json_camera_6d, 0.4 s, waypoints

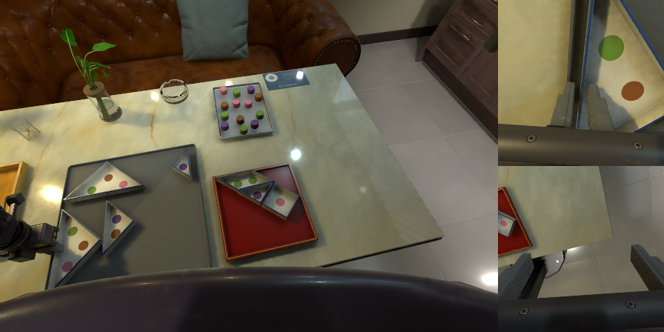R 427 -187 358, 0 51 86, 100 -2 1, 110. L -520 222 642, 0 52 86, 97 -19 12, 14. Base. Camera 695, 0 -52 -86
{"right": {"position": [0.427, -0.187, 0.358], "rotation": [-0.026, -0.859, 0.512, 1.000, -0.023, 0.011], "gripper": 0.110}, "left": {"position": [-0.520, 0.222, 0.642], "rotation": [-0.227, -0.834, 0.504, 0.974, -0.194, 0.119], "gripper": 0.014}, "base": [0.000, 0.000, 0.000]}

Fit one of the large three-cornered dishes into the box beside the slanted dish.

{"right": {"position": [0.427, -0.187, 0.358], "rotation": [-0.026, -0.859, 0.511, 1.000, -0.023, 0.011], "gripper": 0.110}, "left": {"position": [-0.521, 0.223, 0.642], "rotation": [-0.219, -0.835, 0.506, 0.976, -0.187, 0.114], "gripper": 0.000}, "base": [0.000, 0.000, 0.000]}
